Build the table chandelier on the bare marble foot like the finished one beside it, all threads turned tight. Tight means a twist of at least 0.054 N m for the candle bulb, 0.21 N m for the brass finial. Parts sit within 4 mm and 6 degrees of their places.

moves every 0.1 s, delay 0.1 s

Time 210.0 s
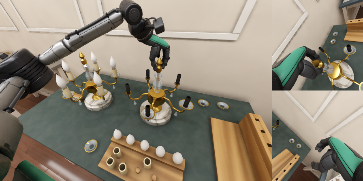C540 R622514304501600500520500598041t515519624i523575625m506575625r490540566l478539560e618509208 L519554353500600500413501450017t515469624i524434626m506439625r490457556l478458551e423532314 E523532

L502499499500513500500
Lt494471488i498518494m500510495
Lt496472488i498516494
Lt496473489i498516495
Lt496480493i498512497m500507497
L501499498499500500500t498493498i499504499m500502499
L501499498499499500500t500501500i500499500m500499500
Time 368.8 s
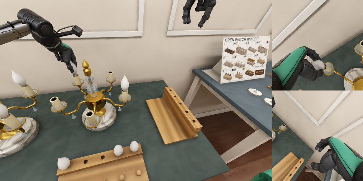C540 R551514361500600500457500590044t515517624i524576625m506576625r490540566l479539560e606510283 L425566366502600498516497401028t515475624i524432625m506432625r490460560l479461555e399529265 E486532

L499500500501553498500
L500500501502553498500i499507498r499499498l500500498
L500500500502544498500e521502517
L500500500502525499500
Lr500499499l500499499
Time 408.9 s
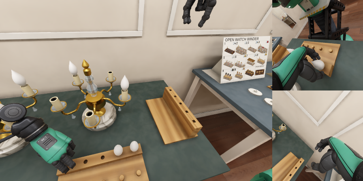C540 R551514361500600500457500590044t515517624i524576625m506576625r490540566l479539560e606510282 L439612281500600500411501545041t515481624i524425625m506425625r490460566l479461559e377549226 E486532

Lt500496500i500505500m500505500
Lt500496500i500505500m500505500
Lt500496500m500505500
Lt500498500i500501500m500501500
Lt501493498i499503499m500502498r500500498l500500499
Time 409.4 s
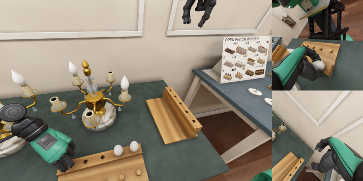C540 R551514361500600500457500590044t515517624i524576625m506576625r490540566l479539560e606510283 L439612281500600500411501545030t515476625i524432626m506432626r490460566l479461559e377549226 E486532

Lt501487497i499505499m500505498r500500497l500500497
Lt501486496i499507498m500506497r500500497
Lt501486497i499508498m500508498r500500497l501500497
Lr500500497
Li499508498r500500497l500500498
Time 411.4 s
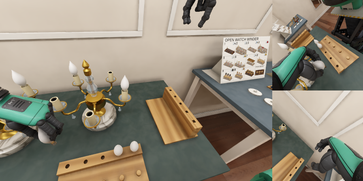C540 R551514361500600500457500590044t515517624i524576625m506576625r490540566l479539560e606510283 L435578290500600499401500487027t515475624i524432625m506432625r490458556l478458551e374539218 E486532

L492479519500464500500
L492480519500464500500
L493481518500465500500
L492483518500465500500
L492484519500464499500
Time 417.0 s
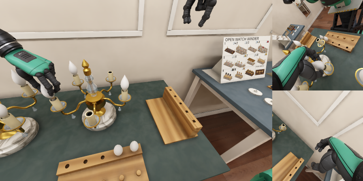C540 R552513361500600500457500590044t515517624i524576625m506576625r490540566l479539560e606510282 L422565323500600503402499519031t515477624i524431626m506431626r490457555l478458550e387537252 E486532

Lt500504500i500495500m500494500r500501501l500501501
Lr500503503l501503503
Lm500497500r500501505l500501504
Lr500501504l501501503
L500499500499500499500r500501506l501500505
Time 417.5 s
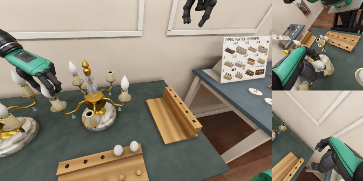C540 R552513361500600500457500590044t515517624i524576625m506576625r490540566l479539560e606510282 L422565323500600503402499519040t515481624i524426626m506425626r490459559l478460554e387537252 E486532

L500499500499496497500r500501505
L500499500499477497500r500500504l500500503
L499500500498456498500l500500502e478499462
L499499499498445499500r500500501
L500499498499442499500
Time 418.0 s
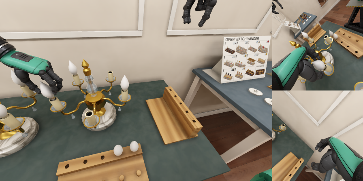C540 R552514361500600500457500590044t515517624i524576625m506576625r490540566l479539560e606510282 L422565323502600501401502489041t515481624i524426626m506425626r490460565l478461559e383538245 E486532

L501499499499442499500
L501500500499442499500
L501499500500443499500
L501500500500444499500
L501499500499444499500
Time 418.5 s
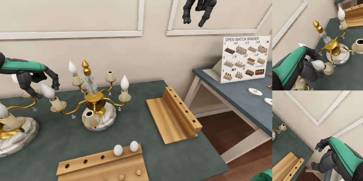C540 R552513361500600500457500590044t515517624i524576625m506576625r490540566l479539560e606510283 L422565323502600501457502410041t515481624i524426626m506425626r490460566l478461559e376535227 E486532

L501499500498443499500e505491519
L500499501499442500500
L500499501499444500500
L501500500499462500500
L500499500499484501500
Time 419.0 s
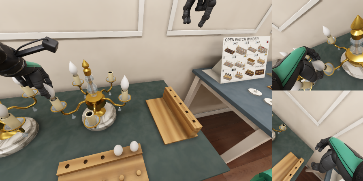C540 R551514361500600500457500590044t515517624i524576625m506576625r490540566l479539560e606510283 L422565323504600503559500419041t515481624i524426626m506425626r490460566l479461559e379532237 E486532

hold
hold
hold
hold
L501501500
hold
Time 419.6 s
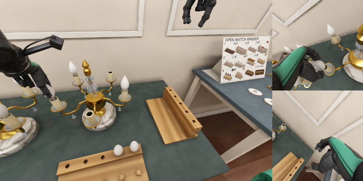C540 R551514361500600500457500590044t515517624i524576625m506576625r490540566l479539560e606510283 L422565323502600502563500423041t515481624i524426626m506425626r490460566l479461559e380532240 E486532

hold
hold
Lt500495500i500506500m500506500
L500500500500501500500
L499500500500503500500t500495500i500505500m500506500
L499500499500507500500t500501500m500501500
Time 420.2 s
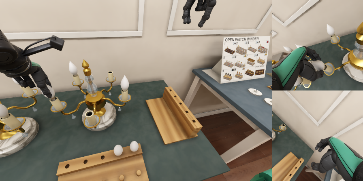C540 R551514361500600500457500590044t515517624i524576625m506576625r490540566l479539560e606510282 L423565323502600502563500422033t515477624i524430626m506430626r490460566l479461559e380532240 E486532

L500500499501524500500t500495499i499504499m500503499r500500499l500500499
L500500500501544500500t501489498i499506499m500505498r500500497l501500497
L500500499501556500500t501486497i499507498m500506498
L500500499502558500500i499507498r500500497l501499497e492503472
L500500500502557500500t501487497i499509498m500507498r500500497
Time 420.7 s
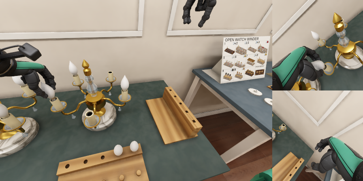C540 R551514361500600500457500590044t515517624i524576625m506576625r490540566l479539560e606510283 L423566323502600501505501400028t515475624i524432626m506432625r490460563l479461557e377534230 E486532

L500499500502556500500r500500497l500500498
L500500500502557500500r500500497l500500498
L500500500502558500500t500488497l500500498
L499499500502558500500t500489497i499507498m500505498r500499497l500499498e512504535
L499499500502558500500t500490498l500499498
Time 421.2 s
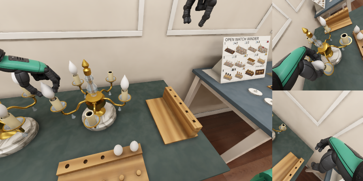C540 R552513361500600500457500590044t515517624i524576625m506576625r490540566l479539560e606510283 L422566323502600501418502442028t515475624i524432626m506432625r490460559l479460553e377537232 E486532

L499499500502558500500t500491498i499506498
L500499500502556501500r499499499l500499499
L500499500501537501500i499507498e519496532
L500499500500516500500t501489497i499508498m500506498r500498499
L499499499500503500500t501487497m500506498
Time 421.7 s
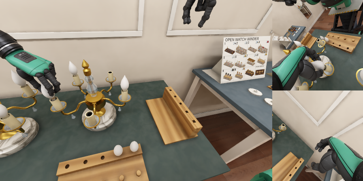C540 R552514361500600500457500590044t515517624i524576625m506576625r490540566l479539560e606510282 L422566323503600502402502522028t515475624i524432625m506432625r490459556l478458551e387537252 E486532

Lt501486497m500507498
Lt501489498i499507499m500506499
L500498499500499501500t501496499i500503499m500502499
L500498499500495501500t500501500i500500499m500500499
L500499499500477501500t500501500i500499500m500499500
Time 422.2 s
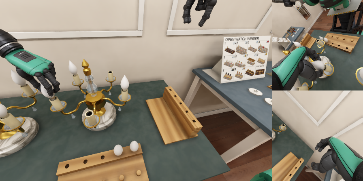C540 R552513360500600500457500590044t515517624i524576625m506576625r490540566l479539560e606510282 L422565323502600502402502522029t515476624i524432625m506432625r490457556l478458551e387537252 E486532

L500499499499457500500t500502500i500498500m500498500
L500499498499445499500t500502500i500497500m500497500e475498452
L500500499499442498500t500504500i500496500m500496500
L500500499500442498500t500502500
L501501500500443499500i500498500m500498500r500501502l500501501
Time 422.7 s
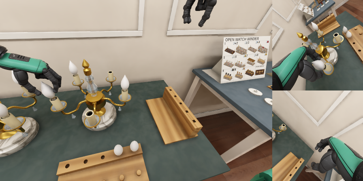C540 R552513361500600500457500590044t515517624i524576625m506576625r490540566l479539560e606510283 L422565323501600501411502454036t514479624i524428625m506428625r490457556l478458551e379536236 E486532

L501500500499444499500t501501500i500498500r500502504l501502503
L501499500499444499500m500499500r500501503l501502506
L501499500500443499500r500501506l500500504
L501499500500443499500l500500502e504492515
L501500500499442499500r500501504l500500502
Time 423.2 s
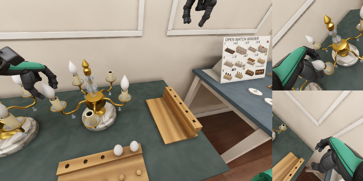C540 R552513361500600500457500590044t515517624i524576625m506576625r490540566l479539560e606510283 L422565323502600502501502400040t515480624i524425625m506426625r490459562l478460556e376534227 E486532

L500499500499442499500
L500499500500457500500r500500502l500500502
L500499500500480501500
L500500499499495501500
hold
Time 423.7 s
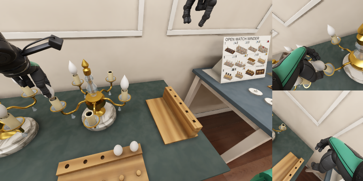C540 R552513361500600500457500590044t515517624i524576625m506576625r490540566l479539560e606510282 L422565323502600503564501423040t515481624i524425625m506426625r490460566l478460559e380532240 E486532

Lt500499500i500501500m500501500l501501501
L500501500499501500500t500496500i500505500m500505500
L500501501499502499500m500505500
L500501501499503499500t500496500i500505500m500505500
L499501500499504500500t500497500i500503500m500503500
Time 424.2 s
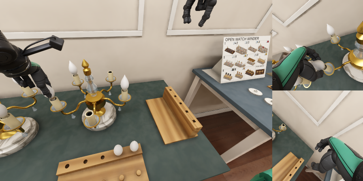C540 R552513361500600500457500590044t515517624i524576625m506576625r490540566l479539560e606510282 L422565323502600502563500422033t515478624i524429625m506430625r491460566l479461560e380532240 E486532

L499501499500519500500t500499500i499501500
L500501499501540500500t500494499i499502500m500503499r500500498l500499498e488502468
L500501499501553500500t500489498i499505499m500505498r500500497l500500497
L500500499501557500500t500487497i500506498m500506498l501500497
L500500500502558500500r500500497l501500497
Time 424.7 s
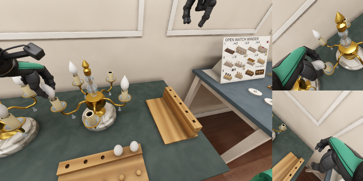C540 R551514361500600500457500590044t515517624i524576625m506576625r490540566l479539560e606510283 L422566323502600500511500401028t516475624i523431625m506432625r491460564l479461558e377533231 E486532

L500500500502557499500t500487497i499508498m500508498r499500497
L500500500502556499500l500500498
L500500500502557499500r500500497l500500498e506504521
L500500500502558500500
L500500500502558500500r500499497l500499498
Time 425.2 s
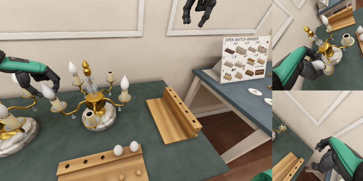C540 R551514361500600500457500590044t515517624i524576625m506576625r490540566l479539560e606510283 L422566323502600501422502437028t515475624i524432625m506432625r490460560l479461554e377536231 E486532

L500500500502558500500
L500499500502558500500e526500549
L500499500501544500500t501488498i499507499r500499499l500499499
L500499500500522500500
L499500499500506501500t501489498i499506499m500506498r500499499l500499499
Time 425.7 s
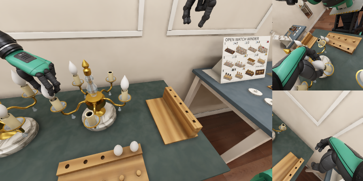C540 R552514361500600500457500590044t515517624i524576625m506576625r490540566l479539560e606510282 L422566323504600501402503522028t515475624i524432625m506432626r490459557l478459552e387537252 E486532

L499500499t500490498i499505499m500505498r499499499
Lt500494498i500503499m500504498
L500499500500499500500t500497499i500502499m500502499
L499499500501497500500t501500500i500501500m500501500r501501500
L499499499501483500500t500501500i500499500m500499500
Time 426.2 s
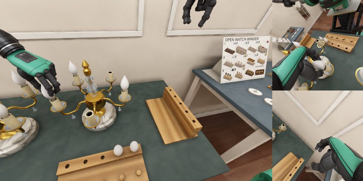C540 R551514361500600500457500590044t515517624i524576625m506576625r490540566l479539560e606510282 L422566323503600501403502523029t515476624i524432625m506432625r490458556l478458551e388537253 E486532

L500499499500462500500t500501500i500498500m500499500e479499467
L500500499499447500500t500502500i500498500m500498500
L500500499499442499500t500503500i500497500m500497500
L500500499499442498500t500504500i500495500m500495500r500501502l501502502
L500499499499443498500r499501506l501502506
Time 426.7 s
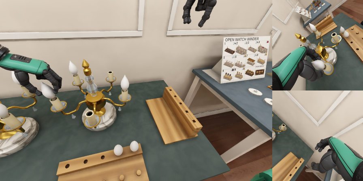C540 R552513361500600500457500590044t515517624i524576625m506576625r490540566l479539560e606510283 L422566323501600501413502450036t515479624i524428626m506428626r491459556l478459551e379537238 E486532

L501499500500444499500i500498500l500500504e492491472
L501499500500444499500r500500503l500501503
L501499500500444499500r500500502l500500502
L501500500499443499500r500500502
L501500500499442499500r500500502l500500502
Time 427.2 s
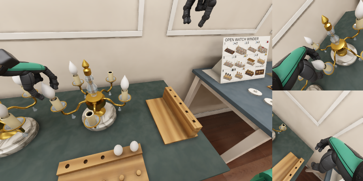C540 R551514361500600500457500590044t515517624i524576625m506576625r490540566l479539560e606510283 L422566323502600502494502400041t515481624i524425626m506425626r490460563l478461557e375534226 E486532

L500499501499441499500r500500502e513492538
L500498501499451500500r500500502
L500498500499473501500l501500501
L500500499499491501500
hold
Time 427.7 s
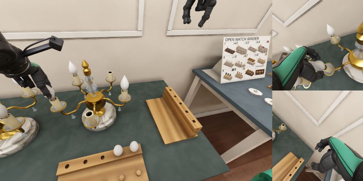C540 R551514361500600500457500590044t515517624i524576625m506576625r490540566l479539560e606510282 L422566323502600503564500423041t515481624i524425626m506425626r490460566l479461559e380531239 E486532

hold
L500501500499502500500t500495500i500506500m500506500
L500501500499503499500
L500500499500503499500t500495500i499506500m500506500
L500500499500506500500t500499500i499501500m500501499
